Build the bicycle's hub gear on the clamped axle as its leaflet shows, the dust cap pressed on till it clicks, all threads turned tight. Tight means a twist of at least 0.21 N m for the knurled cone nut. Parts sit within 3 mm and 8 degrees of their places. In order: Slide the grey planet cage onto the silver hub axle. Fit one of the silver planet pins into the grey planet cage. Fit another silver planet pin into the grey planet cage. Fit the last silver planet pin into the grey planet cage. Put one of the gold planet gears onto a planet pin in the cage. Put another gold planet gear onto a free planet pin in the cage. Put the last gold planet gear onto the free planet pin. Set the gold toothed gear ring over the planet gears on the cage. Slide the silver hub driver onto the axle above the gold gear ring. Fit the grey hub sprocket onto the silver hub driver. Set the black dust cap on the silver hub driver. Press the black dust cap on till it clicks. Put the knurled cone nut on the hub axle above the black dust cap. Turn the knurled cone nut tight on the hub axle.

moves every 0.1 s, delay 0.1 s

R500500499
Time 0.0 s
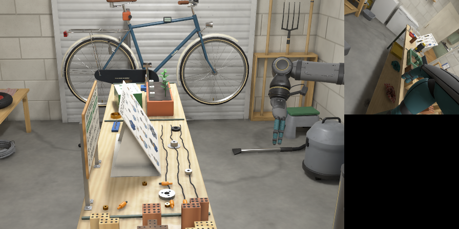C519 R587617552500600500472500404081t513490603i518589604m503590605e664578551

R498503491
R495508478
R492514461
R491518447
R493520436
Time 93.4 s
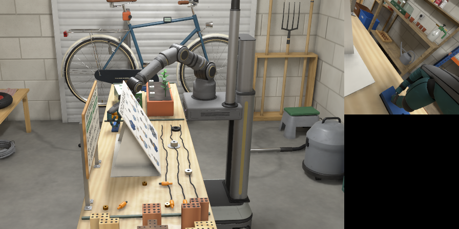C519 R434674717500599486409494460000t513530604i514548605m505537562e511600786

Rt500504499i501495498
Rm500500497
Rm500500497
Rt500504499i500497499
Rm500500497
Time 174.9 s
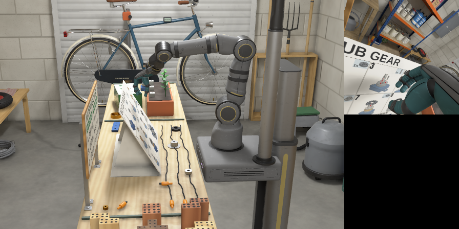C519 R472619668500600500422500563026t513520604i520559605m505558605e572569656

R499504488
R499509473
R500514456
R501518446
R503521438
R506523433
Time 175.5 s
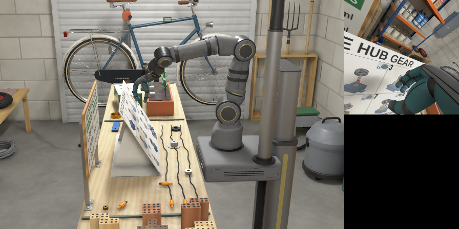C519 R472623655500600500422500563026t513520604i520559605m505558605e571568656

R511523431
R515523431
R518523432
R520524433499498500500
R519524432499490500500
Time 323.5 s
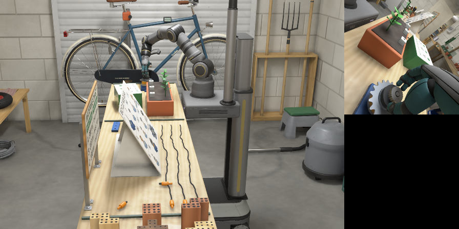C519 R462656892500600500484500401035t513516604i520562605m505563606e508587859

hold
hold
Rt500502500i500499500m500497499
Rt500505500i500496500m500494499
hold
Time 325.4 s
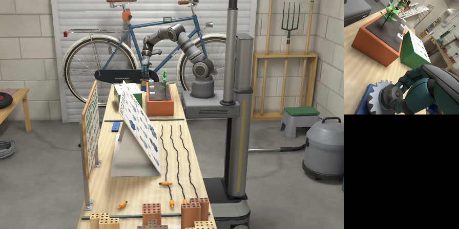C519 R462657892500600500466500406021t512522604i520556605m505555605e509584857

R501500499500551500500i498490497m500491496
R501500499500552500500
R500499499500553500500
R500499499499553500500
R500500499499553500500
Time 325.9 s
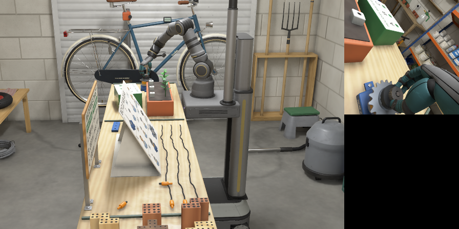C519 R462657892500600500411500454021t511522604i520556605m505555605e522574848

R500500499500552500500
R500500499500548500500
R500500499500542500500t506521493
R500500499500538500500
R500500499501534500500
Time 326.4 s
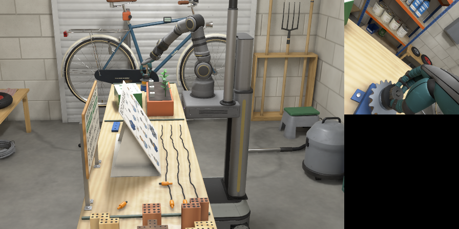C519 R462657892500600499403500526021t511523604i520557605m505556605e536569842

R499500498501530500500
R498500498501528500500
R498500498500528500500
R498500498500534500500e490501490
R498500499501540500500
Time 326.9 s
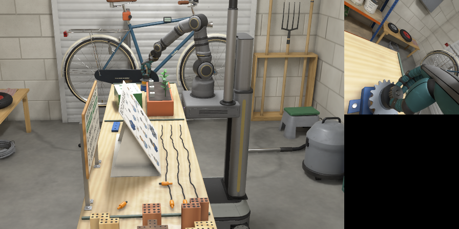C519 R462657892500600499425501566021t513524604i520557605m504556605e539568840

R498499499501546500500
R498499500502549500500
R498499500501551499500
R498499500501552499500
R498500500501553500500t502520493i498488496
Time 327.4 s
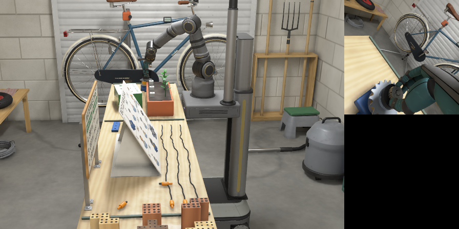C519 R462657892500600499481501598021t513523604i520557605m505555605e528571831

R498500500501553500500
R498500500500553500500
R498500500500553499500
R498500500500548499500
R498500500500540499500
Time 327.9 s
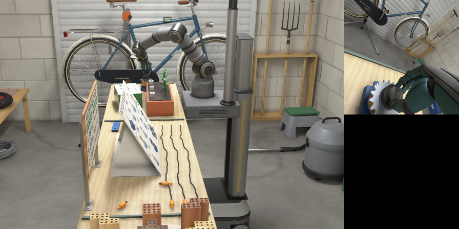C519 R462657892499600500556500583021t512523604i520557605m505555605e508582824

R499500500500527500500
hold
hold
Rt504519494i499489497m500491497
Rt503514496i499492498m501494498
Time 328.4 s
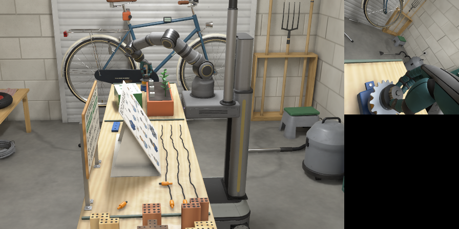C519 R462657892500600500583500556021t512523604i520557605m505555605e500589827

Rt503512496i499493498
Rt501506499i499497499m500497499
Rt499500500i499500500m499500500
Rt499499500i500501500m499501500
Rt500499500i500501500m500501500
Rt500498500i500502500m500502500
Rt500496500i500504500m500504500
Rt500495500i500505500m500505500
Ri500503500m501504500
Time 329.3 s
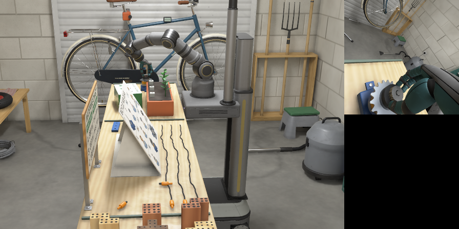C519 R462657891500600500583500556029t512519604i520561605m504560605e500589827

Ri500501500
Ri500499500
R500498500500496500500
R500496500500489500500t501500500
R500495500500476500500
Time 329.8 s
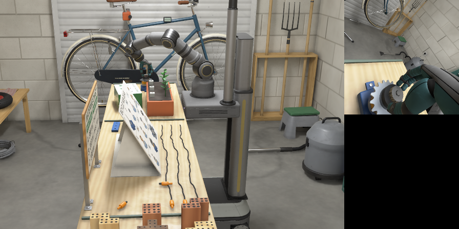C519 R462657892500600500582500558035t512516604i520562605m505563605e500589826

R501496500500463500500
R501497500500450500500
R501498500500439500500
R500499500500433500500
R500500500500430500500
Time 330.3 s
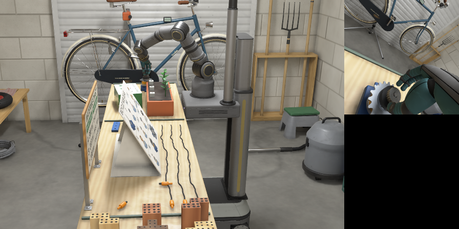C519 R462655892500600500529500596034t513516604i520562605m505563605e514578824

R500501500500434500500
R499502500500441500500
R499501499500447500500
R499500500500456500500
R500499501500464500500
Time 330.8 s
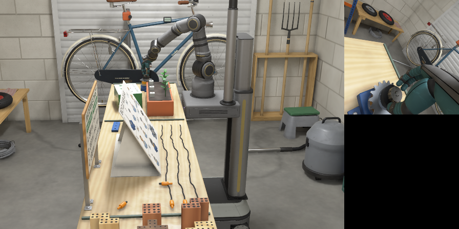C519 R462656891501600500442501582034t513516604i520562605m505563605e536569837

R500499502500470500500
R500499501500472500500
R499499501500473500500
R499500501500470500500
R498500501500466501500
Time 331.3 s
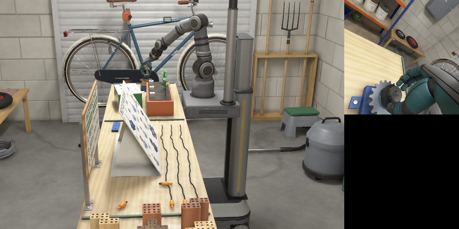C519 R463655892501600500413501549034t513516604i520562605m505563605e540568840

R498499501500462502500
R497498500500458502500
R497498500500448501500
R498499501500438501500
R499500501500432501500
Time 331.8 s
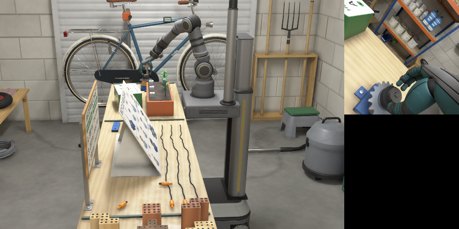C519 R462655892501600500401501488034t513516604i520562605m505563605e530570841

R499501500499429501500
R499502499499429500500e455535529
R500503499499432500500
R500504499499443500500
R500504500499457500500
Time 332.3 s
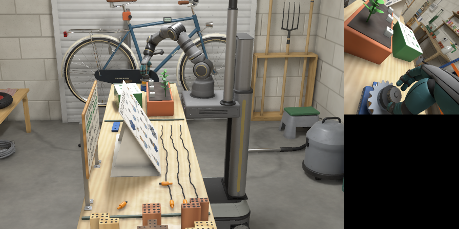C519 R462656892500600500460500409034t513516604i520562605m505563605e509583853

R500503500500475500500
hold
hold
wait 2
Rt500505500i500495500m500495500
hold
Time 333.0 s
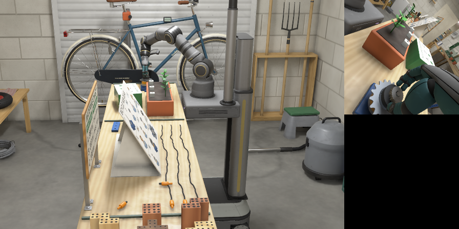C519 R462657892500600500488500401034t513516604i520562605m505563605e505589857

Ri500495500m500495500
Rt500504500i500495500m500495500
Rt500504500i500495500m500495500
Rt500499500i500499500m500499500
R500500500t500508498i499496499m500497498
Rt501516495i499493498m500493497
Rt502522493i498490497m499490496
hold
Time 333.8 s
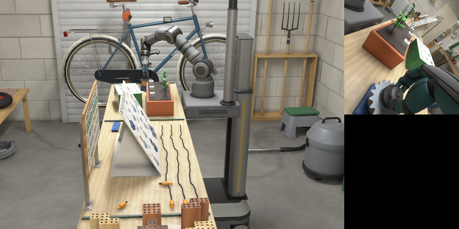C519 R462657892500600500488500401021t513522604i520556605m505556605e505589857

R500499500500503500500t502521493i498489496m500490496
R500499500500510500500
R500499500500521500500
R500499500500532500500i499489497e511485489
R500499500500541500500
R500499500500547500500
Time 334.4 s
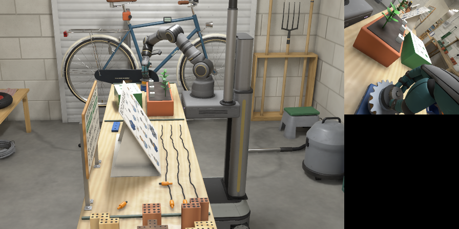C519 R462657892500600500468500405021t512522604i520555605m506555605e507586855

R501499500500550500500
R501500500500552500500
R501500500500552500500
R501499499499552500500
R501499499499552500500
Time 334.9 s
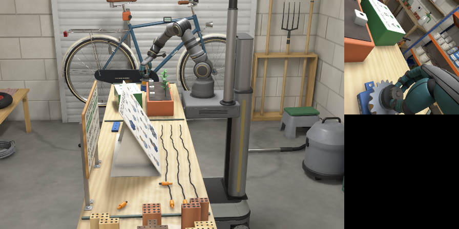C519 R462657892500600500413500452021t512523604i521555605m506556605e518576847

R501500499500552500500
R501500499500550499500
R501500499500546499500t505520494m499489496
R501500500500542499500e520495491
R500500499501538500500
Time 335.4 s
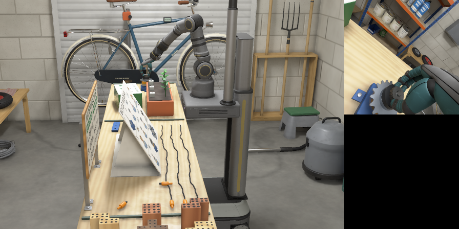C519 R462657892501600499403501525020t511524604i521556605m506557605e534569840

R499501499501536500500t505518494i497487496m499487495e494501476
R499500499501536500500
R499499499501540499500
R499499499501546499500
R499499499501550499500
